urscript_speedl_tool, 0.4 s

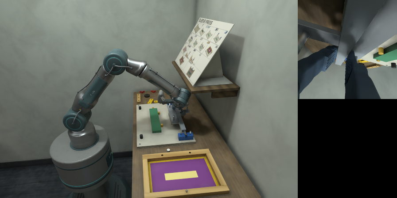R 135 607 989, -6 68 73, -100 -1 -7, 23. Base. Camera 1491, -3 48 88, 100 6 0

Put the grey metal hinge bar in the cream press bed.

speedl(in_tool([-0.001, 0.000, 0.004, 0.00, 0.00, 0.00]), a=5)
rq_move(223)
set_base([0.000, 0.000, 0.000])
